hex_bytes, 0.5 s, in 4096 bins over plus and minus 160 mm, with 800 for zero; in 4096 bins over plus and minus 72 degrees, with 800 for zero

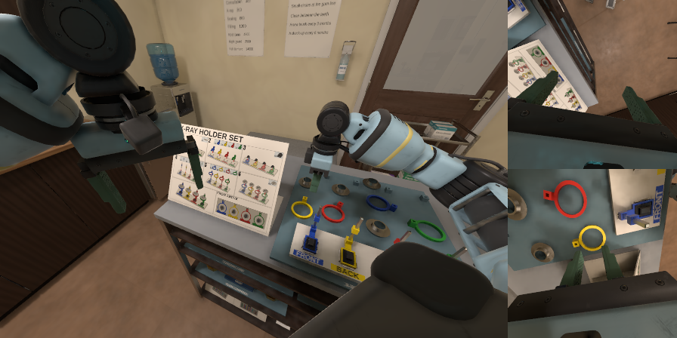R 189 350 398, -1 100 -1, -40 -2 -92, 32. L -154 197 206, 0 100 0, -89 0 -45, 110. Base. Camera 1358, 0 59 81, 100 0 0

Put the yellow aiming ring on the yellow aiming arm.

7415C3BA5805809810B59800800800800800800000800800800
